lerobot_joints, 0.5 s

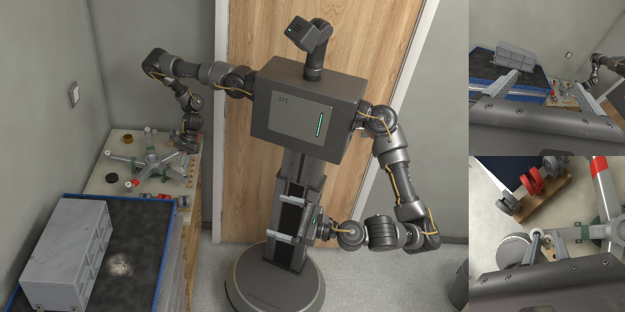R joints 3 89 -111 129 53 -28 -118, 141 -490 134, 45 -3 -89, -5 -100 0, 24. L joints 45 38 -29 109 -53 21 -104, 518 86 482, 7 -100 -7, -97 -8 23, 110. Torso joints 929. Base. Camera 1289 293 1360, -70 -32 -64, -45 89 4
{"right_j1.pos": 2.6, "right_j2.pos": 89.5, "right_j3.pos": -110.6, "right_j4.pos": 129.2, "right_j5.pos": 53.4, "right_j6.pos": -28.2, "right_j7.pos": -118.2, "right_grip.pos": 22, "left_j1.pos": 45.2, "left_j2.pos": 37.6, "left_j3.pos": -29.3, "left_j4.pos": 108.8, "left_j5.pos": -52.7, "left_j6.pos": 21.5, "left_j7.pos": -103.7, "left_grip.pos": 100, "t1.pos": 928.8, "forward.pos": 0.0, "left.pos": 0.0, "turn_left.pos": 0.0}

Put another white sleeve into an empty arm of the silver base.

{"right_j1.pos": 3.5, "right_j2.pos": 86.8, "right_j3.pos": -109.2, "right_j4.pos": 131.3, "right_j5.pos": 53.9, "right_j6.pos": -32.3, "right_j7.pos": -120.9, "right_grip.pos": 1, "left_j1.pos": 45.2, "left_j2.pos": 37.6, "left_j3.pos": -29.3, "left_j4.pos": 108.9, "left_j5.pos": -52.7, "left_j6.pos": 21.5, "left_j7.pos": -103.7, "left_grip.pos": 100, "t1.pos": 928.8, "forward.pos": 0.0, "left.pos": 0.0, "turn_left.pos": 0.0}
